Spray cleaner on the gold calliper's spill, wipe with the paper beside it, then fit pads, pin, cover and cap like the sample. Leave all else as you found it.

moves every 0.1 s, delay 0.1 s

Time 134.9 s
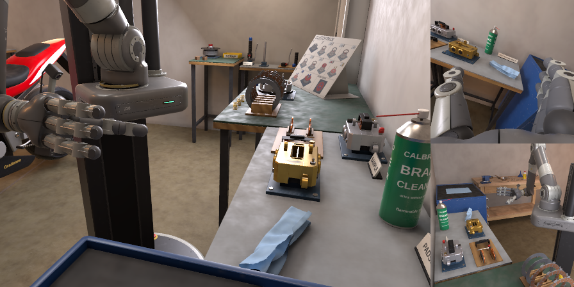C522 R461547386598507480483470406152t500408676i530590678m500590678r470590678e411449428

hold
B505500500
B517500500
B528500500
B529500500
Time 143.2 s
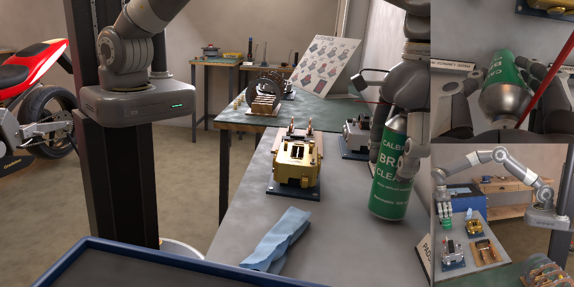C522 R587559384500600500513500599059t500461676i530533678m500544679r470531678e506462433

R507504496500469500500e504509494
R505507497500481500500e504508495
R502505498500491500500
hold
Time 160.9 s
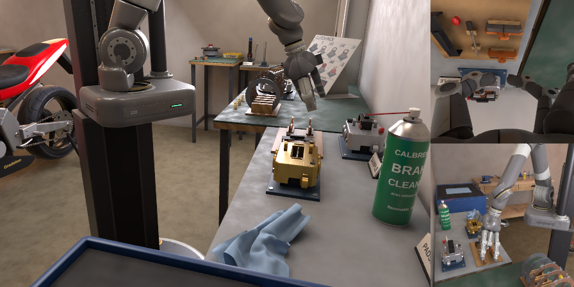C522 R580565497537593490528500596018t500476657i530623658m500518659r470619662e485433485

R499513500r500508493
R499519500r500505496
R499521500t500501499m500499500r500503497
R499518499t500506499m500495500
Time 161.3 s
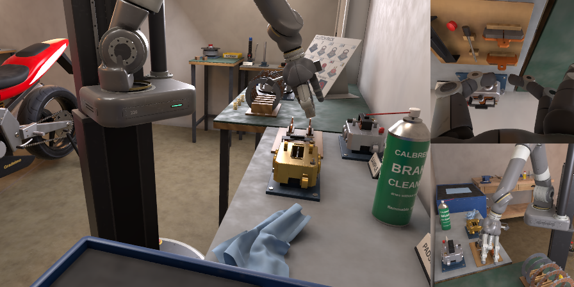C522 R580571497536593490528500596022t500476658i530625657m500521660r470624657e488435486

R499515499t500506500
R500509500500499500500m500495500
Rt500500501m500495500
Rt500501498i500499501m500494497r500499501
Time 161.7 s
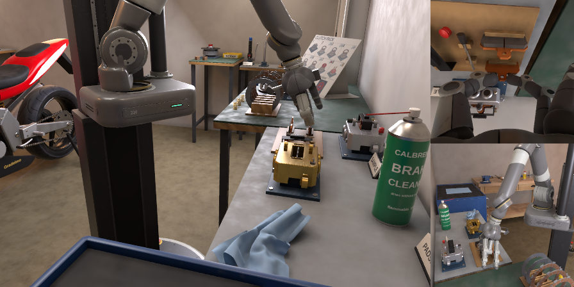C522 R580576497536593490528500596014t500481658i530625657m500518660r470625657e492437488

Rt500507495i500496504m500486492r500493506
Rt500513492i500492507m500479487
Ri500491508r500492506
Rt500514493i500492507m500479488r500492506
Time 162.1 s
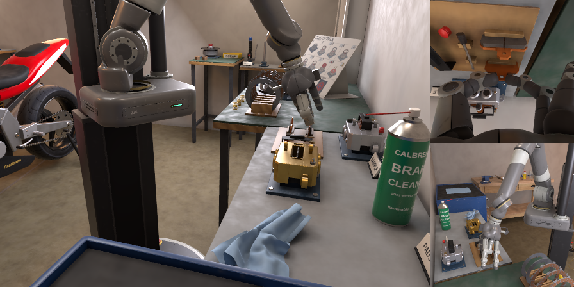C522 R580576497536593490527500596011t500481657i530620661m500515659r470619662e492437488

Ri500491507r500492506
Ri500493505r500492505
R500494500i500495504r500492505
R499483499r500492505
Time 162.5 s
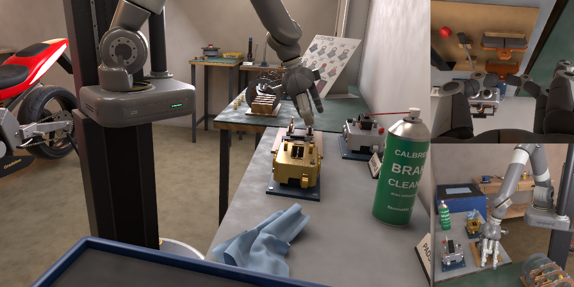C522 R580576497536593490527500596011t500482657i530609669m500516659r470609668e492437488

R497470493m500478487r500492505
R494461485r500492505
R487465471i500499501r500493504
R479477456500501501500
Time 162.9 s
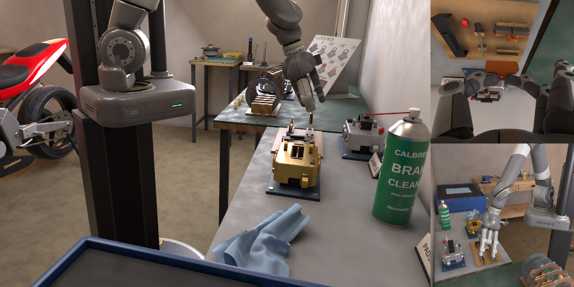C522 R578562492537592490527500596011t500482657i530608670m500516660r470601674e484432483

R475485447
R474488445500500501500
R474489446
R474491445
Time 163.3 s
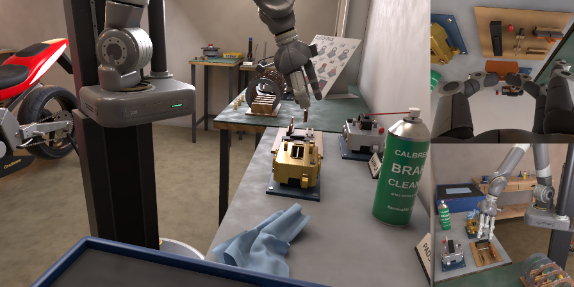C522 R567556469536593490528500596011t500482657i530606672m500516660r470598676e469427476

R476494444
R478497443
R481500443
R482504444
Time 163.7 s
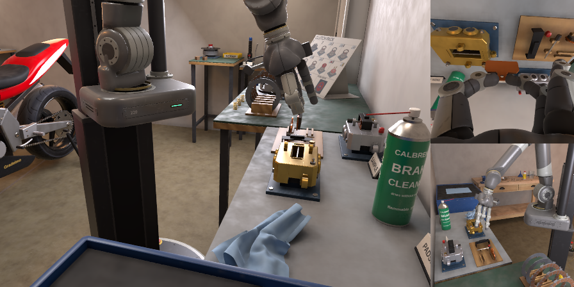C522 R556554444536593490528499596011t500482657i530606672m500516660r470597676e460425473

R486505452
R490504464
R494502479
R497500492
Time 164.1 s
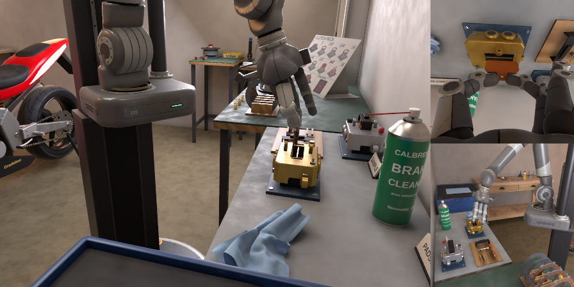C522 R551556425536593490528499596011t500482657i530606672m500516660r470597676e460426467

hold
hold
R500501501
R500509501501500501500
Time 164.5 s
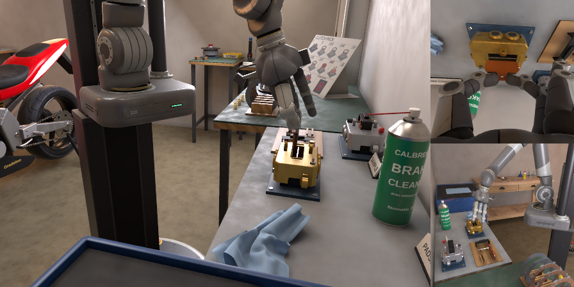C522 R550556424536593490528500596011t500482657i530606672m500516660r470597676e460426467

R500516501502500501500
R501517500
R500513500
R499506500
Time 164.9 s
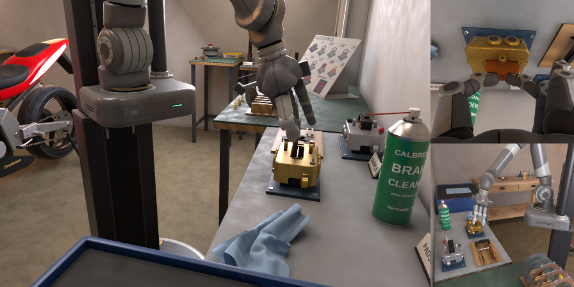C522 R550562425535593492528498596011t500482657i530606672m500516660r470597676e464427464

hold
hold
hold
R500506500
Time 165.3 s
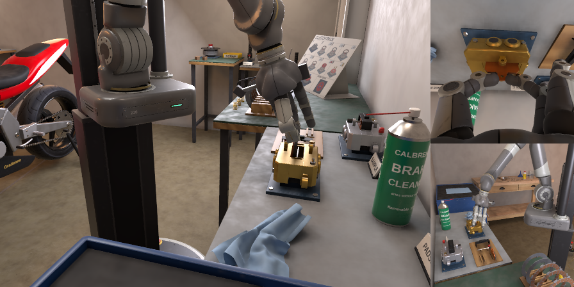C522 R550563424535593491528498596011t500482657i530606672m500516660r470597676e465427463

R500512500
R500514500
R499512500
R499507500
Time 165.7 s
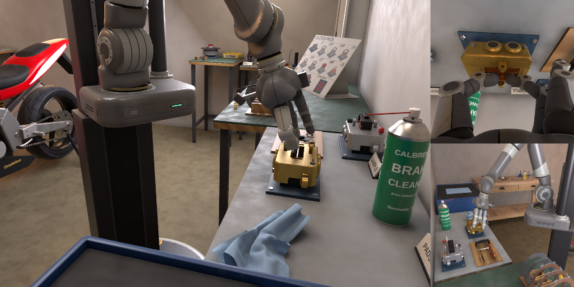C522 R550568425535593492528498596011t500482657i530606672m500516660r470597676e468429460

hold
hold
Rt500510495m500483491
R500500500t500503498i500501500m500494497
Rt500499500m500501500
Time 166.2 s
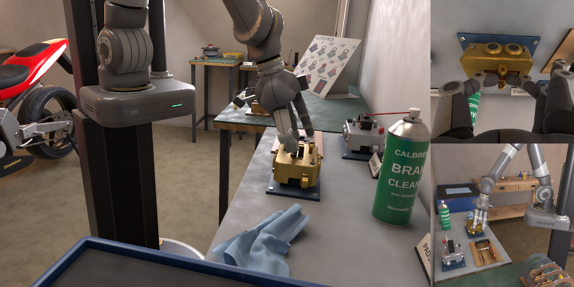C522 R550569424535593491528498596011t500482657i530606672m500516660r470597676e469429459

R500498501t500498500m500502500
R500489502t500496500i500501500m500503500
R501479505t500496500i500498501m500503500
R502479521i500502499m500503500r500503498
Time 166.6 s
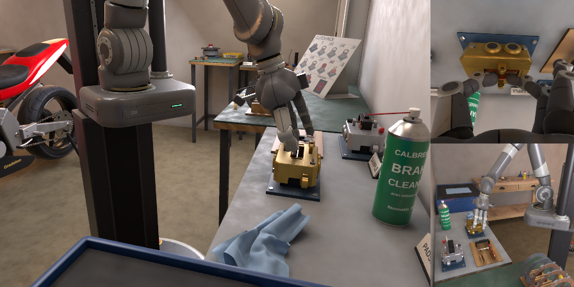C522 R550567425535593492528498596015t500480657i530606671m500518660r470597676e467428461

R504485540499500500500i500508495r500515491
R506490552i500513491m500502500r500517490
R506492556499500499500i500517487r500516490
R508496555499501499500i500512491r500514490
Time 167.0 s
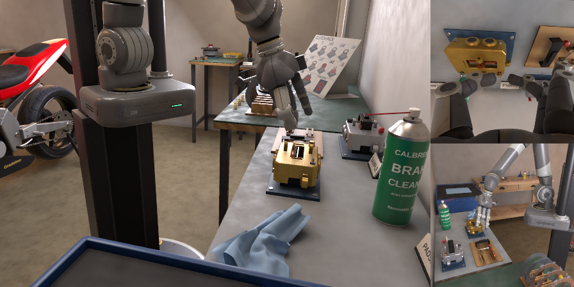C522 R552559440535593490528499596021t500477657i530610669m500521660r470608669e461426470

R511499556r500510491
R514503556i500505496r500508493
R515505555i500504496
R515507554
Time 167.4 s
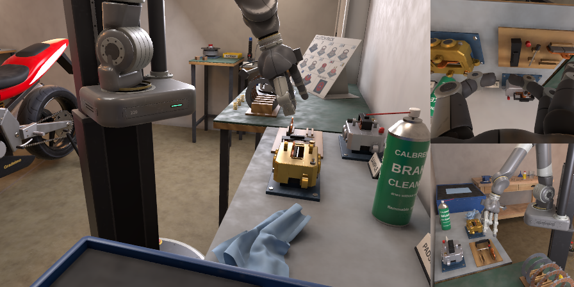C522 R557559465536593489529501596022t500476657i530622660m500522660r470622659e461425476

R516507554i500502498e521505514
R515508552i500505496
R514509551
R511509539i500503497
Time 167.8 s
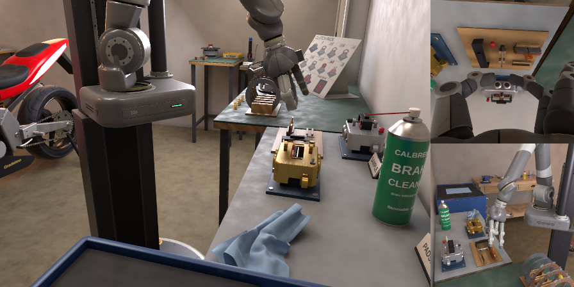C522 R564562488535593489529501596022t500476657i530622660m500522660r470624657e471428481

R507507525
R503504511
R501501503
hold
